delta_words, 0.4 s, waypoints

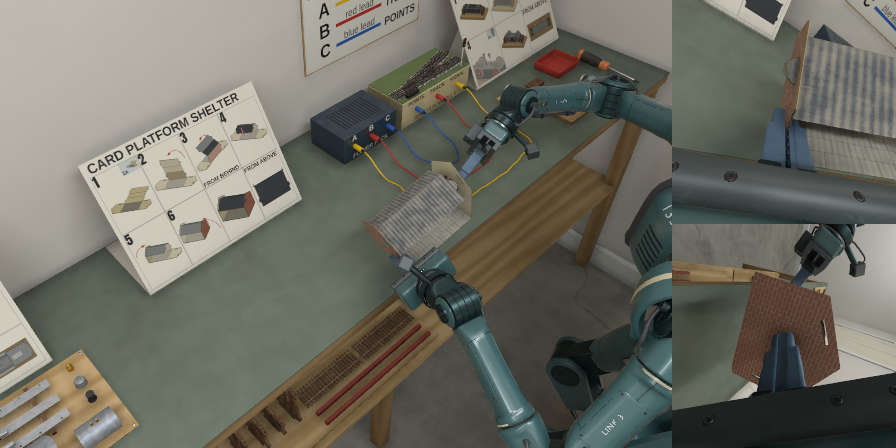R 229 839 950, -63 44 -64, 0 -82 -57, 0. L 103 924 816, -41 36 84, 77 -35 53, 1. Base. Camera 1894, -1 71 70, 100 2 0

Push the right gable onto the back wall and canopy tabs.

R left 6 down 1 near 4 tipaway 0 L right 0 tipaway 0 open 2 B500500500
